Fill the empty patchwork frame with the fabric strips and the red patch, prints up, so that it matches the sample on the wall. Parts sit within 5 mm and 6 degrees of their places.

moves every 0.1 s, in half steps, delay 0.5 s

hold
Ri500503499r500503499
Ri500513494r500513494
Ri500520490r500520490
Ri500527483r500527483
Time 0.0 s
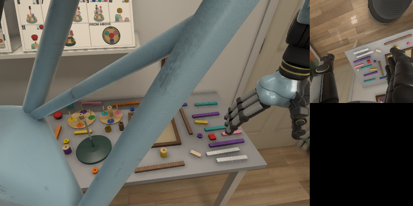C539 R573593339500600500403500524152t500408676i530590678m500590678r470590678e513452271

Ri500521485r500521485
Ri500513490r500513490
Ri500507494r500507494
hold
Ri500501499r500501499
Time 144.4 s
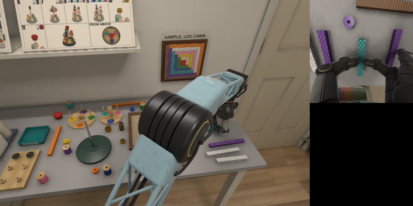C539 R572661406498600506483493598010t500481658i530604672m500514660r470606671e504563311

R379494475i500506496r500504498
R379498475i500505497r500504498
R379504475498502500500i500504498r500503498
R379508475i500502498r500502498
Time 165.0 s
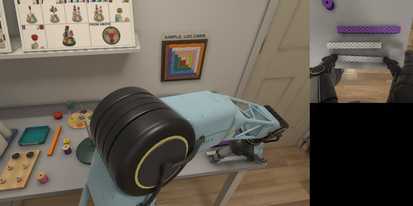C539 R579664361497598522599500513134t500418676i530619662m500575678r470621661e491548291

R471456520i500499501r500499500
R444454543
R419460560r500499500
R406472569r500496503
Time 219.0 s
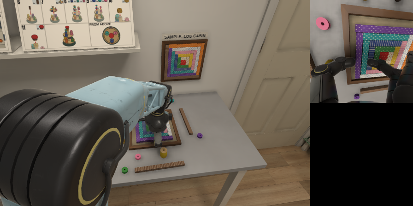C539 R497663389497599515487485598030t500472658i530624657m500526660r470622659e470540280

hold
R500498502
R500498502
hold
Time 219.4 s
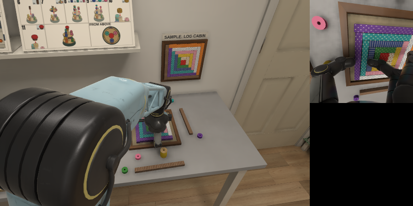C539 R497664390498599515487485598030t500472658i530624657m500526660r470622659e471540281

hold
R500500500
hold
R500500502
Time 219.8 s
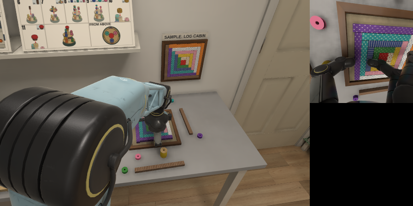C539 R497664390498599515487485598031t500472658i530624657m500526660r470622659e471540281

R498500504502500502500t500501499
R498502504
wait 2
R502498500t500501500
R502494498500500498500
R502490498498500498500
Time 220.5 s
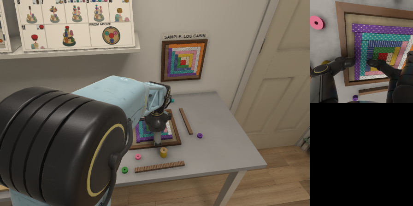C539 R496664391497599516487484598031t500472658i530624657m500526660r470622659e471541281

R500480498
R500472500
R500470500
R500478502
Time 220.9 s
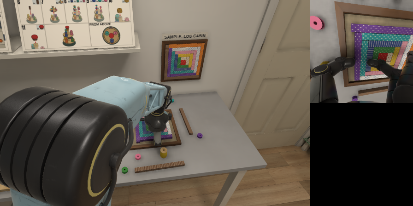C539 R497663391498599516487484598030t500472657i530624657m500526660r470622659e471540281

R500488502
hold
hold
hold
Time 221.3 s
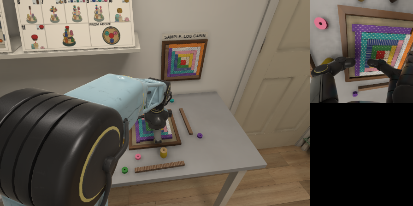C539 R497657391498599515487485598030t500473657i530624657m500526660r470622659e470540279

R482494497
R458490490
R431490482502498500500
R415498477
R423506480
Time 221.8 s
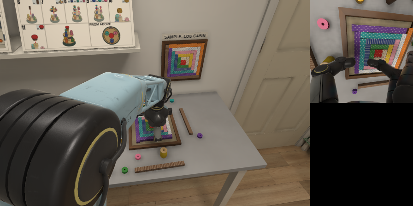C539 R497656391498599515487485598030t500473657i530624657m500526660r470622659e469540279

R447512487
R474510493
hold
hold
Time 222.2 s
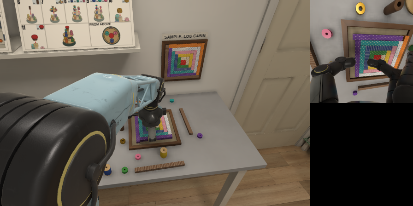C539 R486655388498599516486484598030t500473657i530624657m500526660r470622659e464538274

hold
R500510502498502502500
R500522502
R500528500
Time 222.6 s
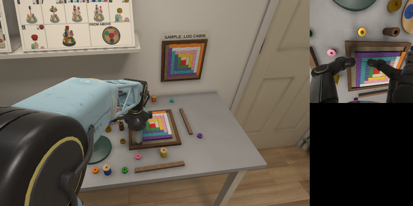C539 R476657386498599516486484598030t500473657i530624657m500526660r470622659e462538272

R500526498
R500520500
R500512500
R500504502
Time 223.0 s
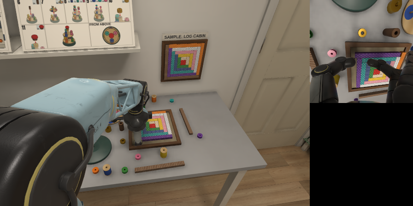C539 R476658386497599515487485598030t500473657i530624657m500526660r470622659e463538274

R500502506
R499500510
R500500508
R500500504
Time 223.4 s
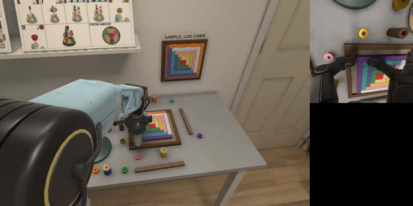C539 R476663386497599515487485598030t500473657i530624657m500526660r470622659e464538275

hold
hold
R498496498
R498490494
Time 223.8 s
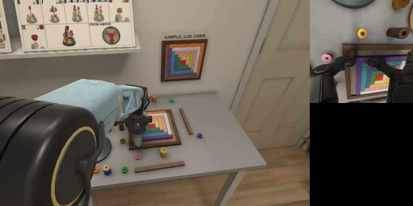C539 R476664387497599515487485598030t500473657i530624657m500526660r470622659e464539277

R500480496
R500472498
R500472502
R500476504
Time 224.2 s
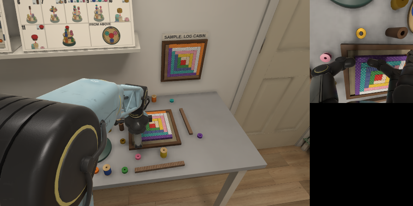C539 R476663387497599515487485598030t500473657i530624657m500526660r470622659e464539277

R500488502500498500500
R500496500
hold
hold
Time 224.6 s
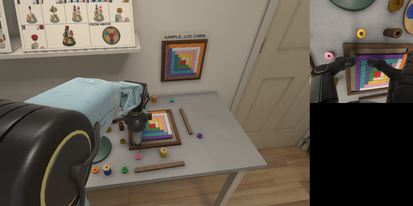C539 R476658387497599515487485598030t500473657i530624657m500526660r470622659e463538274

R500488500500502498500
R500476500
R500468500
R502466500
R500478500
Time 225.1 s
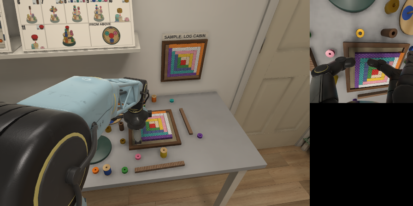C539 R476657387497599515486485598030t500473657i530624657m500526660r470622659e462538273

hold
hold
R500500500
Rt500506505i500494505m500494502r500501499
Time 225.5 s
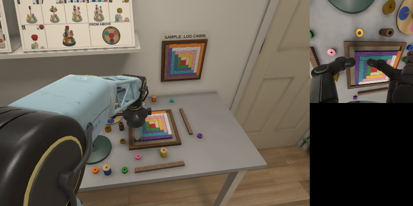C539 R476652387498599515487485598030t500473657i530624657m500526660r470622659e461537271

Rt500506508i500487510m500502504r500492506
Rt500513501i500487510m500504504r500489509
Rt500516498i500486509m500507504r500491507
Rt500517495i500486509m500506503r500490507
Rt500516495i500486508m500505503r500490506
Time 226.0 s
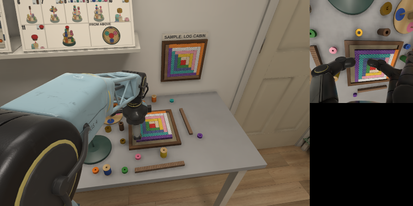C539 R476650387498599515487485598029t500473658i530624657m500526660r470622659e461537271

Rt500516495i500485507m500504503r500492505
Rt500515495i500486506m500503503r500493504
Rt500514494i500488505m500503503r500494503
Rt500510496i500489504m500504503r500497502
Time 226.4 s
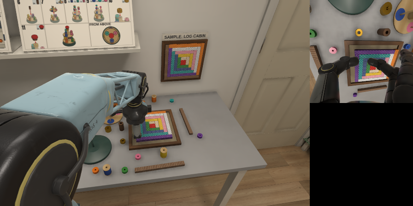C539 R476650387498599515487485598019t500487661i530608669m500529665r470610669e461537271

Rt500506498m500504503r500497501
Ri500495501m500504503
Rt500501501i500496500m500504503
R500500502i500496500m500504502r500496501
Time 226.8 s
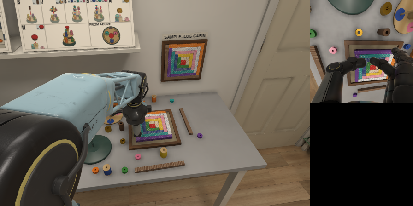C539 R476650387498599515487485598005t500507655i530588679m500535670r470598676e461537271

R495500516502500500500i500496500m500505502r500495502
R490502534t500500501i500495500m500505502r500494502
R483504551504500500500i500495500m500505502r500494502
R479506563508500502500i500494500m500504502r500495501
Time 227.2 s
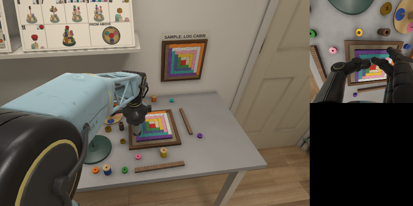C539 R476650387498599515487485598004t500512653i530580681m500540673r470595677e461537271

R474508575510498503500t500500501i500494500m500504502r500495501
R472510581510498503500t500499502i500494500r500495501
R469514586510498501500t500498504i500494500r500494501
R469512588512498501500t500497506i500495500r500494501
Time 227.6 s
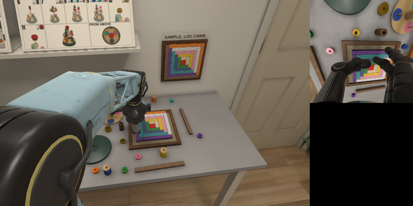C539 R474650392498599516487484598010t500512655i530574682m500546676r470589679e463538276

R465512590514498503500i500495499r500495501
R465510590516498503500i500496499r500495501
R467512586514498503500i500496499r500495500
R470514582512498501500i500495499r500496500
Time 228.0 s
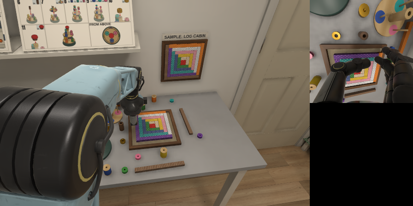C539 R469652409496598522486478597015t500512657i530567681m500550678r470582681e467542288

R472516575512498501500i500495499r500496500
R474518565i500495499r500495500
R485522547506500500500i500495499r500495500
R488526531i500496499r500495500
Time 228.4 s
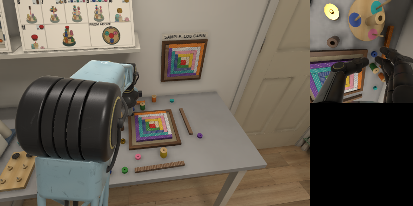C539 R460655431494595530485469594018t500509663i530560681m500550678r470574682e469547302

R495514514i500497499r500495500
Rr500496499
Rr500496499
Rr500496499
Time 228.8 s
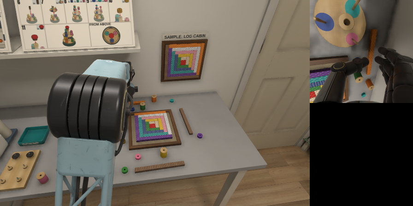C539 R456658444494594535484465592018t500509663i530554679m500550678r470570682e469553313

R500502500r500496499
Rr500495499
Rr500495499
Rr500495499
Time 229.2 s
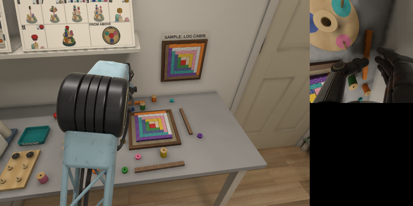C539 R455661447494593536484464592018t500509663i530551678m500550678r470563681e469554314

Rr500495499
Rr500495499
hold
Rr500498499
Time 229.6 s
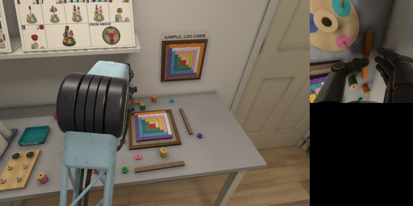C539 R455661447494593536484463592018t500509663i530551678m500550678r470555680e469554314

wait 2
R500510500t500499501
R500522500500500502500
R500528500
R500524500t500499501
R500518500
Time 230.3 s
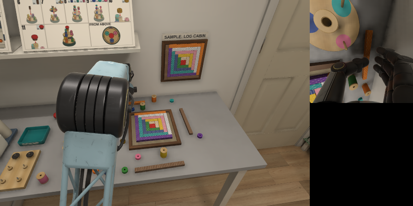C539 R455661447494593536484463592018t500509663i530551678m500550678r470550678e469554314

R500512500
hold
hold
Rt500498502
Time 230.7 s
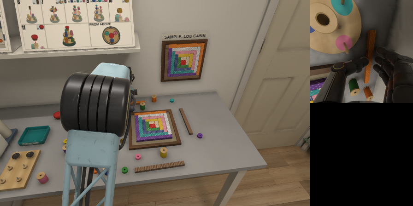C539 R454667447493593536484463592019t500508664i530551678m500550678r470550678e470555316

Rt500497503
Rt500497502i500493500m500493499r500494500
Rt500500501
Rt500501500i500494500m500494500r500494500
Ri500494500m500496501r500495500
Ri500494500r500495500
Rt500499500i500494499m500496501r500495500
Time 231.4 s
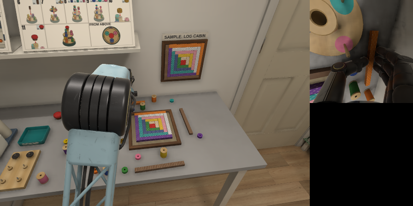C539 R454668447493593536484463592019t500508664i530550678m500550678r470550678e470555317

Rm500495500r500495500
Ri500495499
hold
Rm500498500
Rt500501499
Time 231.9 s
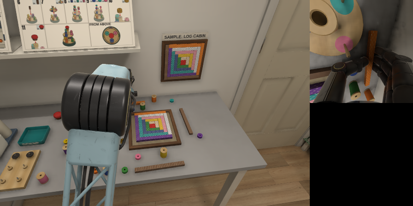C539 R454668447493593536484463592012t500508664i530543678m500543679r470544678e470555317

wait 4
R500500500
hold
hold
R500498500
hold
R502496500
R508480498500498500500
R520464497502492498500
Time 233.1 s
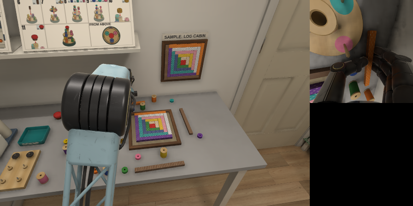C539 R454668447493593536484463592011t500507664i530541678m500542679r470542678e469555317

R541452490506478498500e522486467
R561448483508466498500e524482459
R568456474506460498500e532484462
R560472469502458500500
R556488465500456500500t500503499
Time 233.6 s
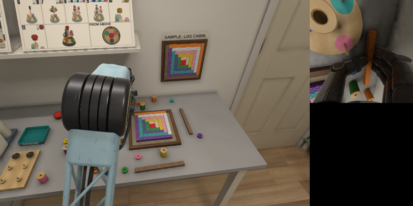C539 R456664446493593536482463591011t500507664i530541678m500541679r470542678e470554315

R558490459498452500500t500504499
R563490451496446498500t500505499
R569492446496442498500
R569494444494440500500e536510496
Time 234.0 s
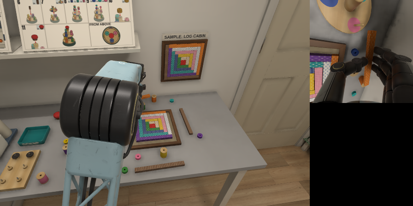C539 R469655441484591537457459581011t500507664i530541678m500541679r470542678e478551307

R571496444494440500500t500505498e518510507
R575500444494438498500e517512513
R583504440494436498500e523516515
R585514441494436500500e523520523
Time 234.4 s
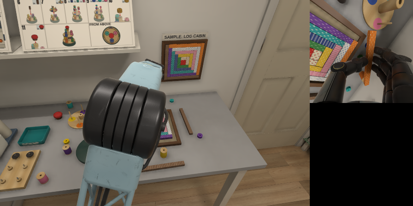C539 R480653432474592529432461562011t500508665i530541678m500542679r470542679e489552302

R581524444494440500500e523522525
R562532459496456500500e523520523
R539536476496474502500e521518519
R519524489498488500500
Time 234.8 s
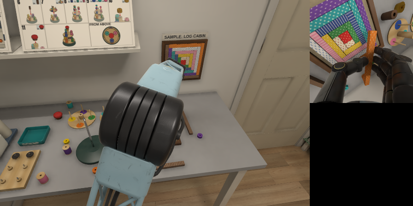C539 R496652420466593513411463526011t500508665i530542678m500542679r470543679e493554303

R506510496498496500500
hold
hold
R500506500500500496500
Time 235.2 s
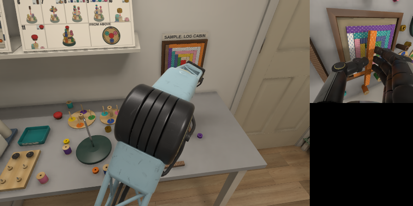C539 R511658408463593497408463490011t500508665i530542678m500542679r470543679e498558307

R500510500502500494500
R500510500
R500508500500500498500
R500506500
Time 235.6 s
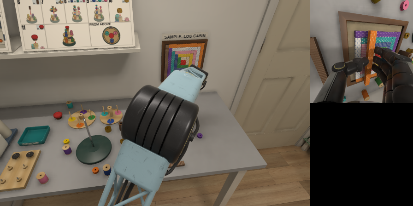C539 R512660408463593495408463489011t500508665i530542678m500542679r470543679e499558308

R500502500
hold
hold
hold
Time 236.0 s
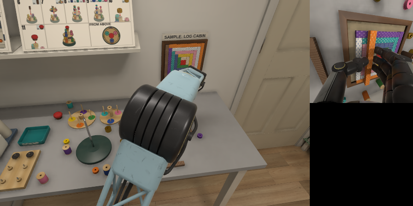C539 R512662408465594496407465489011t500508665i530542678m500542679r470543679e498558308

Rt500497499i500507501m500507500r500507500
Rt500497498
Ri500507500m500507500r500507500
Ri500504499
Rt500501500i500503499m500502499r500501500
Ri500501500
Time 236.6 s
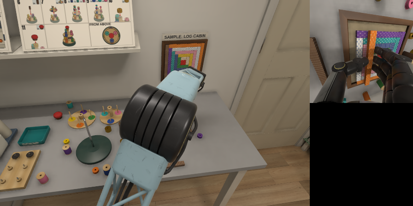C539 R512662408466594496407465489011t500508665i530542678m500543679r470543679e498558308

hold
Rr500500499
hold
hold
